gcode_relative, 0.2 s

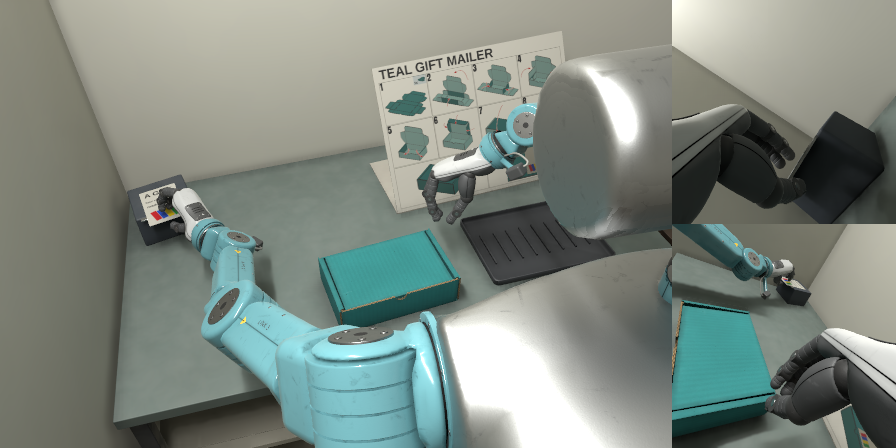R 565 41 966, -18 18 -97, 51 86 7, 9, tips 15 35 124, 21 58 125, 4 59 125. L 699 556 930, 51 64 -58, -60 -22 -77, 24, tips 15 -27 124, 21 -66 126, 4 -67 126. Base. Camera -204 261 1666, 74 -2 -67, -10 -99 -7

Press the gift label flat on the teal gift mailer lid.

T1 G91 G1 X0.0 Y0.0 Z0.0 A0.0 B0.0 C0.0 S8.4
T2 G91 G1 X0.4 Y0.5 Z0.4 A0.0 B0.0 C0.0 S24.2
